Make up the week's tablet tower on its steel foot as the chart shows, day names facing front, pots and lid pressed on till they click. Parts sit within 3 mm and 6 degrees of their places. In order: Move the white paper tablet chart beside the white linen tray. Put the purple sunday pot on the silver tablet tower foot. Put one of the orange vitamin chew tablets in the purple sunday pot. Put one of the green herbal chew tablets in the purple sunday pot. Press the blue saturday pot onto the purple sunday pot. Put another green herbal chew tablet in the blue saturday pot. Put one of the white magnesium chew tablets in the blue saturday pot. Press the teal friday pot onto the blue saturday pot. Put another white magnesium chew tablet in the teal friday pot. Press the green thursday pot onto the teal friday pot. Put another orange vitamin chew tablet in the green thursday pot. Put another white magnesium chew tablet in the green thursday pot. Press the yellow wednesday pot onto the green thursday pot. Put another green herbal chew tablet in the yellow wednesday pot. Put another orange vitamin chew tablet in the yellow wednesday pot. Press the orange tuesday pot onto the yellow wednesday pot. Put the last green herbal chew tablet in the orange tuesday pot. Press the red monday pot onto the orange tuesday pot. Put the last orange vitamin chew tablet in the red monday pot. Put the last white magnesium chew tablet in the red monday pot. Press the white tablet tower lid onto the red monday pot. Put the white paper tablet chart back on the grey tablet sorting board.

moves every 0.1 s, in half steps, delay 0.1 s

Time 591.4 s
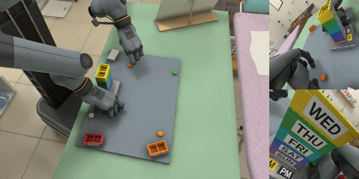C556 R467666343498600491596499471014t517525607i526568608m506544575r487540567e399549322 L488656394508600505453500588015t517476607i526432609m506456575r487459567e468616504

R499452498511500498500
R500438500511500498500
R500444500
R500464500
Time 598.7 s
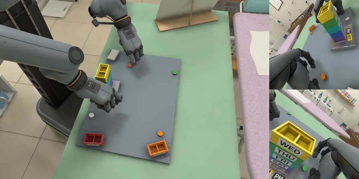C556 R467653343500600500596500471015t517524608i526568609m506544575r487540567e393537322 L488656394508600505453500588015t517476607i526432609m506456575r487459567e468616504

hold
hold
R501516502496500500500
R501534502492500502500
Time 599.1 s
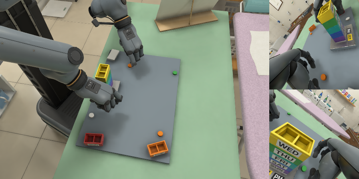C556 R467653342500600500596500471015t517524608i526568609m506544575r487540567e392538321 L488656394508600505453500588015t517476607i526432609m506456575r487459567e468616504

R499550503490500503500
R501554502489500502500
R501544502491500501500
R501528502494500501500
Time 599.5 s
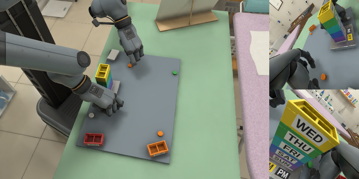C556 R467664343498600493596500471015t517524608i526568609m506544575r487540567e397545321 L489656394508600505453500588015t517476607i526432609m506456575r487459567e468616504

R498518501
R498514501
R497510499
hold
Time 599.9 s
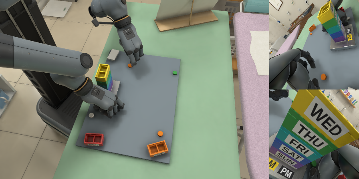C556 R467666343498600491596499471014t517525607i526568608m506544575r487540567e399549322 L488656395508600505453500588015t517476607i526432609m506456575r487459567e468615504

hold
R497494499506500499500
R499476498511500498500
R501452497512500497500
